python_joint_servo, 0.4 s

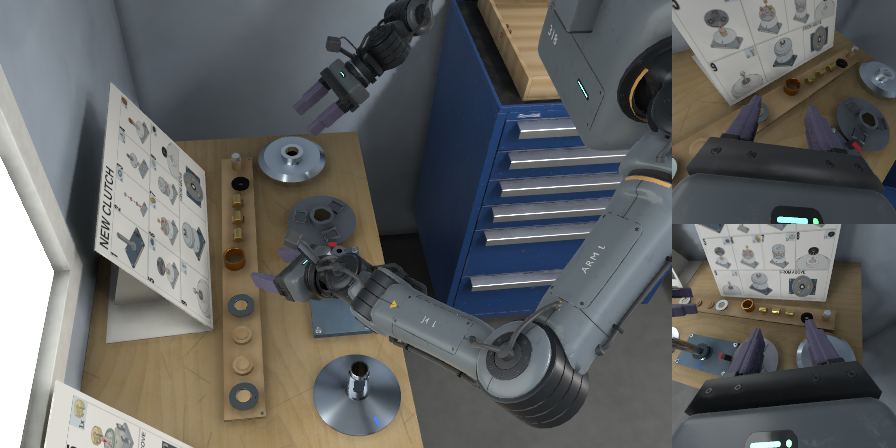R joints 57 77 -110 125 19 -30 -112, 450 -265 200, 77 29 -57, 35 -94 0, 58. L joints 52 40 -99 95 6 -19 -115, 536 47 122, 60 -59 -54, -70 -72 0, 62. Torso joints 649. Base. Camera 526 782 1073, -9 -65 -75, -99 10 3
right.servo_j([0.996, 1.337, -1.918, 2.184, 0.332, -0.530, -1.960])
right.gripper.move(0.058)
left.servo_j([0.906, 0.706, -1.723, 1.657, 0.098, -0.324, -2.009])
left.gripper.move(0.062)
torso.move(0.649)
base.move(0.000, 0.000, 0.000)

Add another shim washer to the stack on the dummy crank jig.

right.servo_j([0.996, 1.337, -1.918, 2.184, 0.331, -0.529, -1.959])
left.servo_j([0.889, 0.575, -1.708, 1.335, 0.088, -0.136, -1.986])
